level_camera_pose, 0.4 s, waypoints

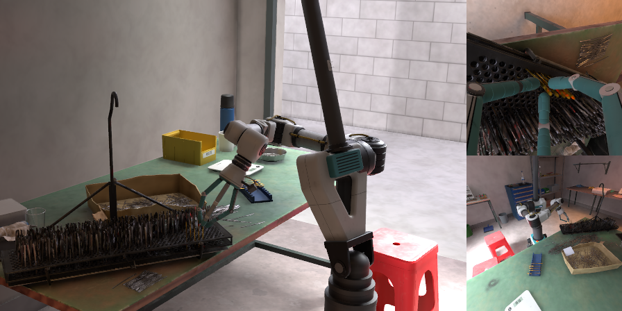R -81 724 1822, -52 81 -25, -75 -58 -31, 13, tips 0 -13 200, 11 6 199, -11 6 199. Base. Camera 843, 0 27 96, 100 -1 0
R480681705448581475425442469013t500500500i500500500m500500500 B500500500

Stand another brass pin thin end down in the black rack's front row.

R481680706448581475425442469013t500500499
